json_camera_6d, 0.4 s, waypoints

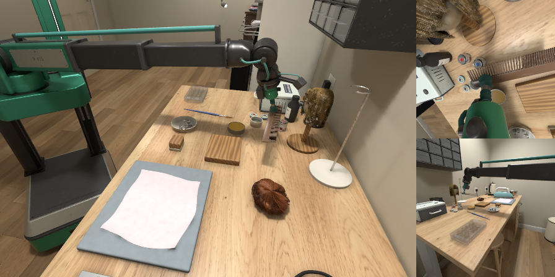R 216 -94 718, 31 72 62, -39 69 -61, 0. Camera 1190, 3 -81 -58
{"arm": {"position": [0.216, -0.094, 0.718], "rotation": [0.866, 0.049, -0.497, -0.388, 0.693, -0.608], "gripper": 0.000}}

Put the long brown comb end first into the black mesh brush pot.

{"arm": {"position": [0.266, -0.198, 0.728], "rotation": [0.584, 0.133, -0.801, -0.561, 0.779, -0.279], "gripper": 0.000}}
